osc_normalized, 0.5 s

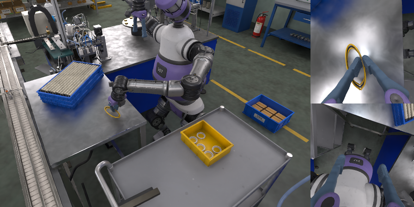R 311 -10 1251, 2 2 -100, 2 -100 -2, 86. L 596 174 955, 9 -39 -91, -98 -22 0, 3. Camera 886 1001 1699, -43 -64 -64, -83 56 0

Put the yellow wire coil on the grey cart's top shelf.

[0.131, 0.483, -0.428, 0.228, -0.320, 0.319, -0.42, -0.327, 0.297, 0.134, 0.000, 0.000, 0.000, 1.00]
